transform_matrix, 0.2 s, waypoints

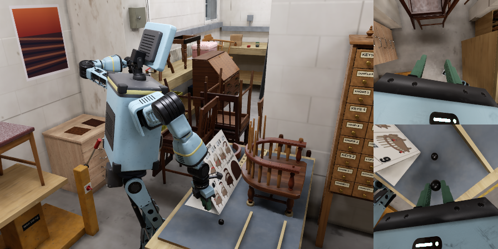R 144 -545 906, 20 2 -98, 13 -99 0, 25. L 182 600 1163, 33 12 -94, 37 -93 0, 46. Base. Camera -353 -1500 1755, 36 85 -39, 91 -40 -2
right matrix: 0.971 0.133 0.199 0.144 0.131 -0.991 0.023 -0.545 0.200 0.004 -0.980 0.906; gripper: 0.025
left matrix: 0.872 0.367 0.325 0.182 0.346 -0.930 0.124 0.600 0.348 0.005 -0.938 1.163; gripper: 0.046
base: 0.000 0.000 0.000

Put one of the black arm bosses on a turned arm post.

right matrix: 0.977 0.054 0.208 0.187 0.054 -0.999 0.007 -0.552 0.209 0.005 -0.978 0.942; gripper: 0.000
left matrix: 0.871 0.367 0.327 0.182 0.346 -0.930 0.123 0.600 0.350 0.006 -0.937 1.164
